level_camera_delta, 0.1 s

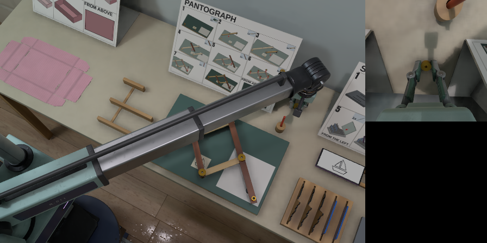R 353 1222 586, 0 100 -1, -93 0 37, 24. Base. Camera 1239, -5 92 40, 100 5 0

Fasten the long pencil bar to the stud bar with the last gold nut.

R500500500500500500476 B500500500
